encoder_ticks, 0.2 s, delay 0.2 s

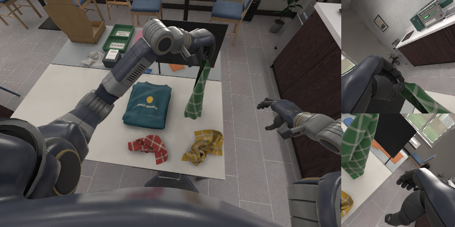R joints 95 99 -122 120 49 -13 38, 402 -328 1172, 17 4 -99, 95 26 17, 73, tips 15 3 124, 21 90 125, 4 90 125, -12 92 122, -27 91 109. L joints 17 53 -51 93 47 -60 1, 559 -65 1303, 28 -32 -90, -58 69 -43, 0, tips 16 -44 122, 21 -56 125, 5 -51 123, -12 -50 122, -28 -51 110. Torso joints 839. Base. Head 8 62. Camera 97 7 1681, 46 7 -88, 14 -99 0
3130,3173,655,3409,2600,1901,2482,73,15,3,124,21,90,125,4,90,125,-12,92,122,-27,91,109,2238,2657,1462,3110,2580,1368,2057,0,16,-44,122,21,-56,125,5,-51,123,-12,-50,122,-28,-51,110,839,0,0,2048,2140,2752

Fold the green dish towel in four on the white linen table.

3131,3173,655,3409,2600,1900,2482,73,15,2,124,21,90,125,4,90,125,-12,92,122,-28,92,108,2238,2658,1463,3109,2582,1366,2056,0,17,-54,118,20,-47,122,5,-50,123,-12,-49,122,-28,-51,110,839,0,0,2048,2140,2752
